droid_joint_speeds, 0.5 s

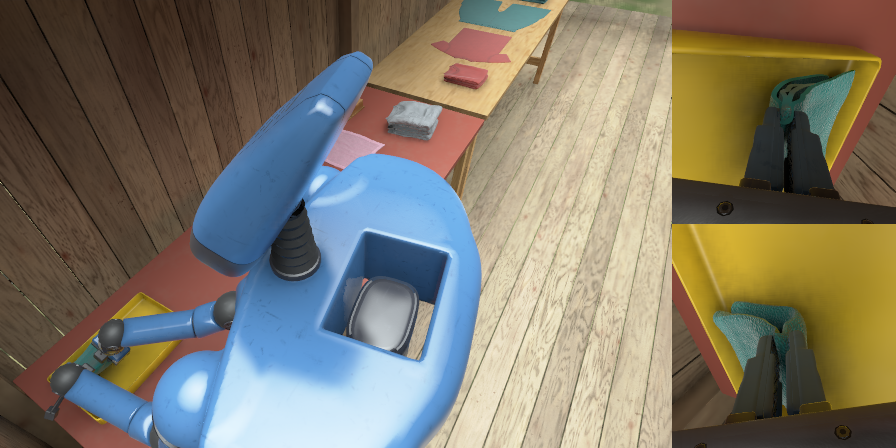R joints -28 38 51 -16 -62 -48, 698 57 863, 52 1 -85, -84 17 -51, 11. L joints -3 28 68 10 -66 -99, 714 151 864, 49 -18 -85, 85 -12 52, 9. Torso joints 695. Base. Camera -194 360 2055, 27 -63 -73, -93 -36 -3

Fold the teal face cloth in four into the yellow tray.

[-0.04, -0.11, 0.12, 0.09, -0.12, 0.01, 0.92, 0.01, -0.13, 0.13, -0.02, -0.14, 0.01, 0.94, 0.000, 0.000, 0.000, 0.000]
